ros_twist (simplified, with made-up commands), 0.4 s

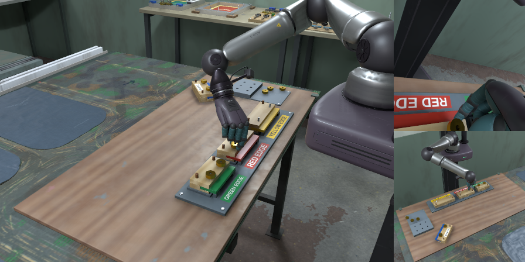R 373 57 59, 0 0 -100, -91 42 0, 10, tips 15 29 124, 15 62 126, 7 45 63, -10 42 56, -22 42 51. Base. Camera -96 808 602, 55 -67 -50, -77 -64 1

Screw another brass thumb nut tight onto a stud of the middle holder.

twist: {linear: {x: 0.000, y: 0.001, z: 0.003}, angular: {x: 0.01, y: 0.01, z: 0.17}}
gripper: {position: 0.015}
thumb: {thumb_x: -0.006, thumb_y: -0.055, thumb_z: 0.013}
index: {index_x: -0.006, index_y: 0.053, index_z: 0.014}
middle: {middle_x: 0.000, middle_y: 0.000, middle_z: 0.000}
ring: {ring_x: 0.001, ring_y: -0.003, ring_z: 0.000}
little: {little_x: 0.000, little_y: 0.000, little_z: 0.000}
cmd_vel: {linear: {x: 0.000, y: 0.000}, angular: {z: 0.000}}
